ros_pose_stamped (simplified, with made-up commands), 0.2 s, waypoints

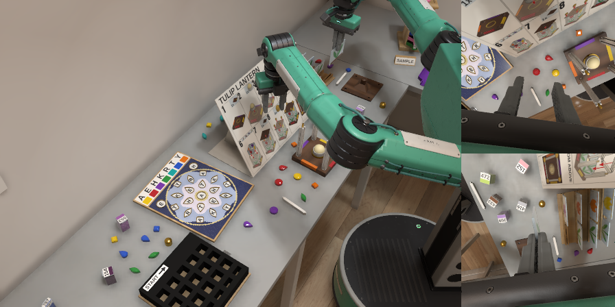R 376 -389 282, -1 -1 -100, 79 -61 0, 2. L 606 -98 263, 0 1 -100, -97 -24 0, 40. Base. Camera 719 954 1176, 1 -68 -73, -100 -1 -1
right_pose: {position: {x: 0.3760, y: -0.3889, z: 0.2823}, orientation: {x: 0.897, y: 0.441, z: -0.004, w: 0.001}}
right_gripper: {position: 0.0018}
left_pose: {position: {x: 0.6063, y: -0.0979, z: 0.2626}, orientation: {x: -0.789, y: 0.615, z: 0.003, w: 0.005}}
left_gripper: {position: 0.0401}
base: {forward: 0.0000, left: 0.0000, turn_left: 0.000}

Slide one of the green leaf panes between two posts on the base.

right_pose: {position: {x: 0.3846, y: -0.2722, z: 0.2923}, orientation: {x: 0.896, y: 0.443, z: -0.003, w: -0.002}}
right_gripper: {position: 0.0001}
left_pose: {position: {x: 0.6060, y: -0.0975, z: 0.2629}, orientation: {x: -0.788, y: 0.615, z: 0.000, w: 0.001}}
base: {forward: -0.0001, left: 0.0000, turn_left: 0.000}
